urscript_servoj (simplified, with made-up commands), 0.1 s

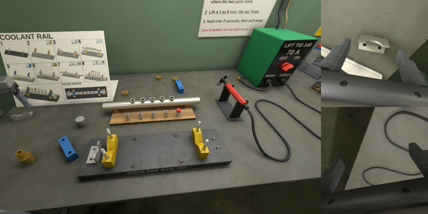R joints 127 73 -102 116 -75 105 -102, 361 -331 217, 8 -5 -100, 56 83 0, 110. L joints 106 86 -111 60 -87 86 -167, 339 661 54, 0 0 -100, -63 78 0, 78. Torso joints 323. Base. Head 14 42. Camera 121 20 402, 71 18 -68, 25 -97 0
right: servoj([2.2174, 1.2697, -1.7795, 2.0263, -1.3117, 1.8336, -1.7829])
right: rq_move(0)
left: servoj([1.8456, 1.5019, -1.9288, 1.0527, -1.5121, 1.5095, -2.9135])
left: rq_move(75)
set_torso([0.323])
set_base([0.000, 0.000, 0.0000])
set_head([0.2495, 0.7417])

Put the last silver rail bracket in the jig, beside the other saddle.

left: servoj([1.7926, 1.4882, -1.9493, 1.0367, -1.4735, 1.4468, -2.9200])
set_base([0.000, 0.000, 0.0003])
